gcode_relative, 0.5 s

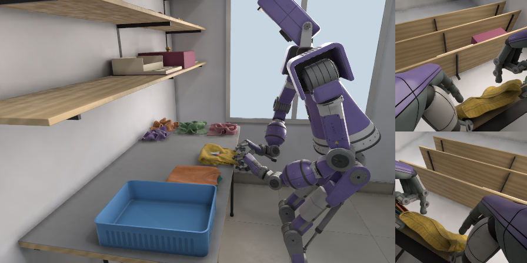R 354 -119 10, 83 42 -38, 33 17 93, 20, tips 15 23 124, 15 71 125, 6 43 73, -10 40 65. L 353 -10 10, 83 -42 -38, -34 17 -93, 20, tips 15 -22 123, 16 -72 125, 6 -43 73, -10 -40 65. Base. Camera 285 1160 569, 21 -93 -32, -98 -21 -3

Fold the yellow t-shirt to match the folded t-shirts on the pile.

T1 G91 G1 X-1.2 Y0.0 Z3.0 A-1.5 B3.2 C-0.1 S14.4
T1 M100 (thumb) -0.5 1.8 0.9
T1 M100 (index) -0.4 -2.6 0.9
T1 M100 (middle) -0.6 0.7 1.3
T1 M100 (ring) -0.3 0.0 0.8
T2 G91 G1 X-1.6 Y0.7 Z3.1 A1.8 B3.1 C0.0 S15.1
T2 M100 (thumb) 0.0 -3.5 0.4
T2 M100 (index) 0.0 3.0 0.1
T2 M100 (middle) 0.6 0.2 0.5
T2 M100 (ring) 0.0 -0.4 0.5
